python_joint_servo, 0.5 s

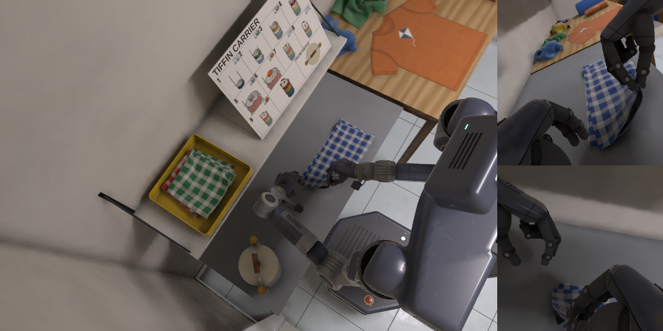R joints -14 -32 -13 113 -21 -37 57, 331 -59 93, 16 41 -90, 96 -26 5, 0, tips 16 39 125, 24 50 125, 6 50 125, -10 43 56, -22 42 51. L joints 13 20 -25 73 54 -83 -66, 433 33 90, -16 -17 -97, -22 97 -14, 36, tips 15 -22 124, 24 -72 125, 6 -72 125, -10 -40 66, -21 -39 60. Torso joints 714. Base. Camera 206 372 1484, 29 -21 -93, -82 -56 -13
right.servo_j([-0.241, -0.550, -0.221, 1.969, -0.370, -0.640, 0.991])
right.gripper.move(0.000)
right.move_thumb(0.016, 0.039, 0.125)
right.move_index(0.024, 0.050, 0.125)
right.move_middle(0.006, 0.050, 0.125)
right.move_ring(-0.010, 0.043, 0.056)
right.move_little(-0.022, 0.042, 0.051)
left.servo_j([0.232, 0.345, -0.429, 1.282, 0.934, -1.456, -1.155])
left.gripper.move(0.036)
left.move_thumb(0.015, -0.022, 0.124)
left.move_index(0.024, -0.072, 0.125)
left.move_middle(0.006, -0.072, 0.125)
left.move_ring(-0.010, -0.040, 0.066)
left.move_little(-0.021, -0.039, 0.060)
torso.move(0.714)
base.move(0.000, 0.000, 0.000)

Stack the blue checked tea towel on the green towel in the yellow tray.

right.move_thumb(0.018, 0.063, 0.116)
right.move_index(0.021, 0.041, 0.122)
right.move_middle(0.005, 0.040, 0.121)
right.move_ring(-0.010, 0.044, 0.056)
right.move_little(-0.021, 0.042, 0.051)
left.servo_j([0.159, 0.340, -0.440, 1.196, 1.051, -1.439, -1.235])
left.gripper.move(0.050)
left.move_thumb(0.015, -0.013, 0.124)
left.move_index(0.024, -0.080, 0.125)
left.move_middle(0.006, -0.079, 0.125)
left.move_ring(-0.010, -0.040, 0.067)
